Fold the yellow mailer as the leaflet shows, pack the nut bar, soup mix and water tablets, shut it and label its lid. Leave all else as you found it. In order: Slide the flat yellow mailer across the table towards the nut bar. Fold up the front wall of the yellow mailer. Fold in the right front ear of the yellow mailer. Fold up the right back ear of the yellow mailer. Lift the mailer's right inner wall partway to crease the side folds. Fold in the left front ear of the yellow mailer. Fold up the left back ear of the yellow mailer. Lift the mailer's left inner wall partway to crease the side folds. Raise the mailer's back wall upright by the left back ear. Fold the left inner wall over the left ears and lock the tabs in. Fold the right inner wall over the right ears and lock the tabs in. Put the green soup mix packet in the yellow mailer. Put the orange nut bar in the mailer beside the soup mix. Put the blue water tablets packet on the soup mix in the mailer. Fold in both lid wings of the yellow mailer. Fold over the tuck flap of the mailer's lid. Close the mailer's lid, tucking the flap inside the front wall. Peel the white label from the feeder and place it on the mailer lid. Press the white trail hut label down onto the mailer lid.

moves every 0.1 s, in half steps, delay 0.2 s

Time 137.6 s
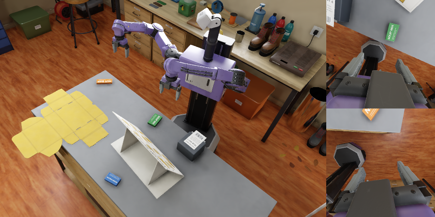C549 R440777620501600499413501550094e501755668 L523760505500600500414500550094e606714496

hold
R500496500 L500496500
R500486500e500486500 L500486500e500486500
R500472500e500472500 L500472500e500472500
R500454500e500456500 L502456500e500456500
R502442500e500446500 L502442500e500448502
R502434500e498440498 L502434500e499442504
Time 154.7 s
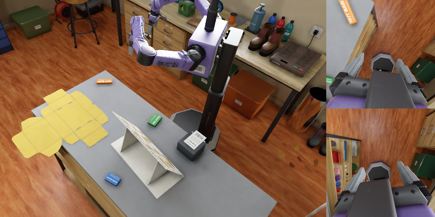C549 R488762684487599505540500592094e566708726 L459761615487599505540500592094e482708530

B572499489
B573498487
R500500500 B574498488
B572498490
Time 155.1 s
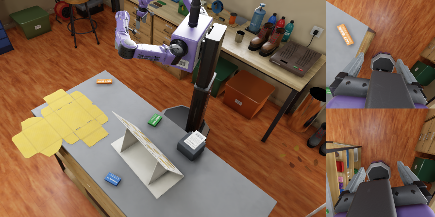C549 R464762699488599506542500591094e544708738 L433762631487599506542500591094e454708545

B568499493
B562499493
B555499494
B547499494
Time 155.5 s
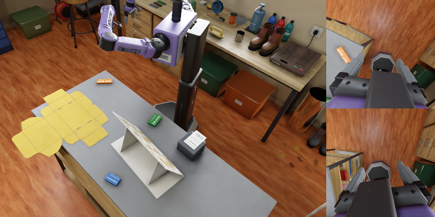C549 R442762713488599506545500590094e522708751 L408762646488599506545500589094e428708560

B538499497
B527499498
B516499500
hold
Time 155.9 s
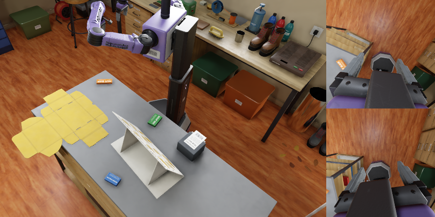C549 R428762722488599506546500589094e510708758 L394762656488599506546500589094e412708569

hold
hold
hold
hold
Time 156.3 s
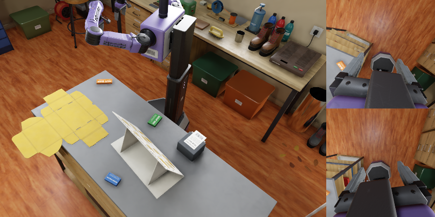C549 R428761722488599506546500589094e508708759 L393761656488599506546500589094e411708569

B500500500
B500500503
B501500509
B503500519
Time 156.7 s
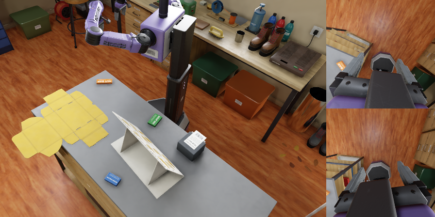C549 R427762722488599506546500589094e508708759 L393762656488599506546500589094e411708569

B504500528
R496502497 L496502497 B505500537
B506500544
B507500552
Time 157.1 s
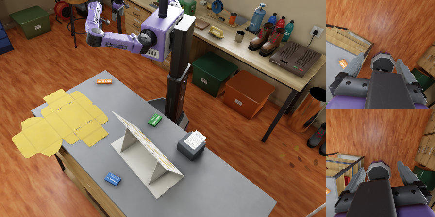C549 R422762718487599505541500591094e502708759 L391762649487599505541500591094e413708565

R500498498 B508500559
L500500498 B509501566
R498498498 B510501571
R498500498 B510501576
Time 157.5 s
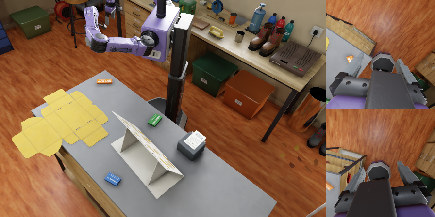C549 R408762703487599504527500596094e482708755 L387762630487599503527500596094e421708551

B510501580
R500500498 L502498498 B511501585
B512501588
B512501590
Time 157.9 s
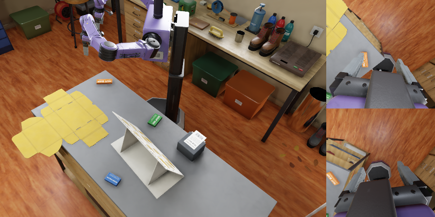C549 R389762674486599500503500600094e446708742 L387762599486599500503500600094e441708529

B512501591
B512501591
B513501591
B512501589
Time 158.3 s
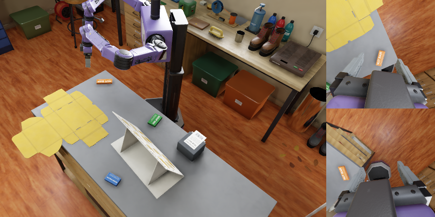C549 R379762645487599497481500598094e424708727 L394762572487599497481500598094e459708517

B512501587
B511501584
B511501580
B510501574
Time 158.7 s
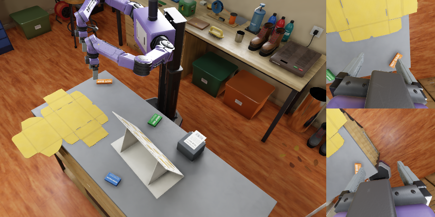C549 R376762607488599494455500589094e394708694 L410762541488599494455500589094e491708504

B509501568
B508501562
B508501556
L500500502 B507501548
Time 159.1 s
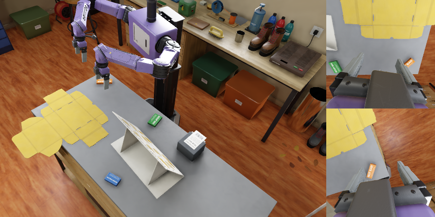C549 R380762580489599492438500579094e381708669 L427762522489599491438500579094e513708502

R500500502 B506500540
L498500502 B504500531
R499498504 B503500524
R499498504 B502500515
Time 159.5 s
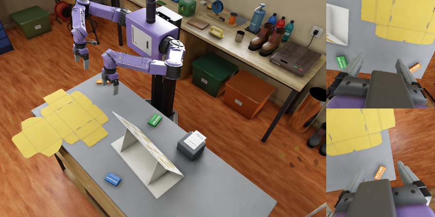C549 R384762566490599491430500572094e376708656 L437762513490599490430500572094e524708502

R499498504 L498498502 B501500507
hold
L498500502
hold
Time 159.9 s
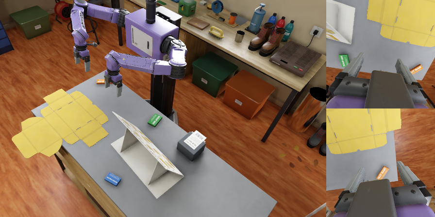C549 R386762562491599490428500569094e374708649 L441762510491599490428500569094e529708503

hold
R500500500
hold
hold
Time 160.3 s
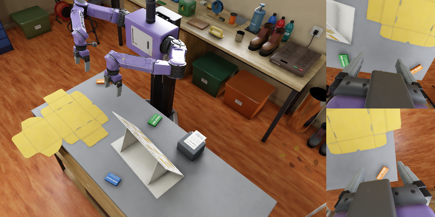C549 R386761562491599490428500569094e374708650 L441762510491599490428500569094e529708503

R481510491501486506492 L488508484495500503492
R462518480502474514484 L475518466493500507484
R447526472503462519500 L465528450488500510500
R442530467505460521492 L459530446488500512492
R442530467505458521500e497530479 L459530446486502512500e487526494
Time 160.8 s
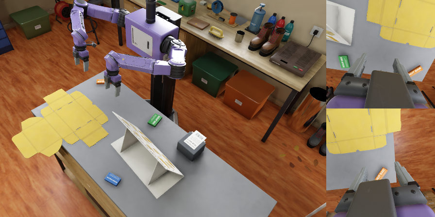C549 R383763560487599490422497563078e374709648 L438763507489599488428500569078e527709503

R442528469503458523493e497532481 L461528448488502512493e487528494
R444528470503458523500e496534483 L463526448486500514500e489530494
R442528469503458523492e498528486 L461526446488500514492
R442528467503458523500e498528486 L461528446486500514500
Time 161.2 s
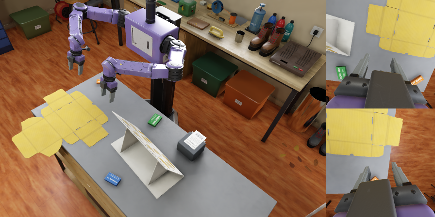C549 R373768555478597488411485542063e373714644 L432768498482597481428500570063e525713502

R442528467503458523492e498530488 L461528446488500512492
R444528468503458523500e498530488 L461528448486502512500
R444528468503458523492e499528490 L461528448486502512492
R444528468503458523500e499528490 L461528448486500512500
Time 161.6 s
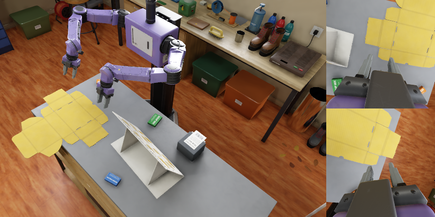C549 R365772550471594484406475522047e373718643 L426772490476594475428500569047e523717501

R444528468503460521492e500530488 L461526446486500512492
R444526466503460521500 L461526446488500512500
R444528468503460521492 L461526448488502514492
R444528468503458523500 L461528448488502514500
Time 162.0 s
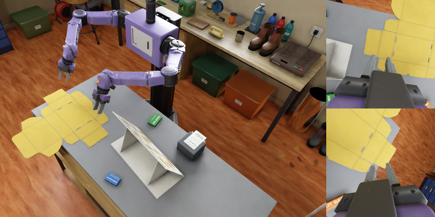C549 R354778544463590478408462496031e373723640 L419777481469589468428500570031e519721502

R444528468503458523493 L461526448486500514493
R446528466503458523500 L463528448486500512500e475528505
R446528466503458523493 L461526448486500512493e475530505
R446528466503458521500 L461526448488500512500
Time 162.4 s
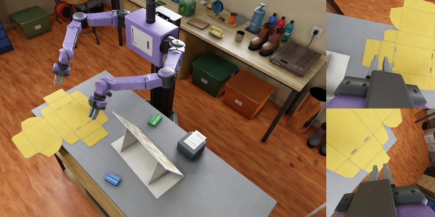C549 R345782539459586471417451474016e373727638 L412782472462584462429500570016e515725502

R444526466503458521492e506526489 L461526448488500514492
R446528466503458521500e506528485 L463526448488500512500
R450526469503462521500e508528487 L464524452488502512500
R465518477502472516500 L475516464491502509500
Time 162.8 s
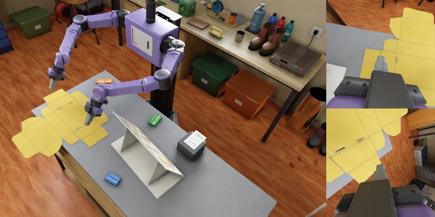C549 R336787533457582462432443454000e374731636 L406786463457579456429500570000e510730504

R482508487 L485508480
R495502495
hold
hold
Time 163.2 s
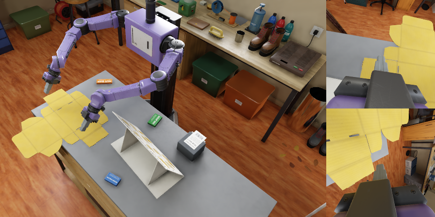C549 R330790530456579457444439444000e375734634 L402789458453575453429500571000e507732505

hold
hold
hold
R491528491 L491528491
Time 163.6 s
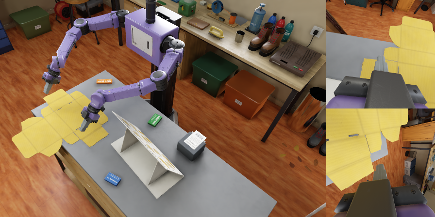C549 R330790529456579457445438444000e375734634 L402789457453575453429500571000e507732505

R481556479 L481556479
R472584470 L470584471
R468590467 L468588469
R475576476 L477576477
